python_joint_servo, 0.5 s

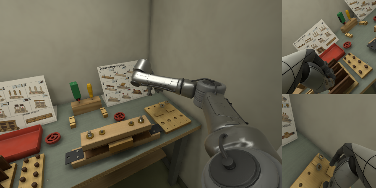R joints 50 69 -48 84 49 -107 116, 642 -612 955, 0 0 -100, -13 -99 0, 27, tips 15 20 122, 17 80 123, 7 47 80, -11 43 71. L joints 60 78 -51 135 65 -70 55, 573 239 1053, 0 0 -100, -94 34 0, 0, tips 18 -45 134, 26 -55 135, 6 -53 135, -11 -45 65. Torso joints 696. Base. Head -40 31. Camera 124 -59 1417, 65 -55 -52, -64 -76 0
right.servo_j([0.880, 1.206, -0.841, 1.475, 0.857, -1.861, 2.024])
right.gripper.move(0.027)
right.move_thumb(0.015, 0.020, 0.122)
right.move_index(0.017, 0.080, 0.123)
right.move_middle(0.007, 0.047, 0.080)
right.move_ring(-0.011, 0.043, 0.071)
left.servo_j([1.050, 1.367, -0.882, 2.358, 1.141, -1.214, 0.957])
left.gripper.move(0.000)
left.move_thumb(0.018, -0.045, 0.134)
left.move_index(0.026, -0.055, 0.135)
left.move_middle(0.006, -0.053, 0.135)
left.move_ring(-0.011, -0.045, 0.065)
torso.move(0.696)
base.move(0.000, 0.000, 0.000)
head.move(-0.700, 0.548)

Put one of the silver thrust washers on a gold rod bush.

right.servo_j([0.947, 1.110, -0.845, 1.109, 0.854, -1.915, 2.127])
right.move_index(0.017, 0.081, 0.123)
right.move_middle(0.007, 0.046, 0.080)
left.servo_j([1.050, 1.367, -0.882, 2.358, 1.142, -1.214, 0.957])
left.move_thumb(0.018, -0.048, 0.133)
left.move_index(0.025, -0.053, 0.134)
left.move_middle(0.006, -0.053, 0.134)
base.move(0.000, 0.000, 0.001)
head.move(-0.701, 0.548)
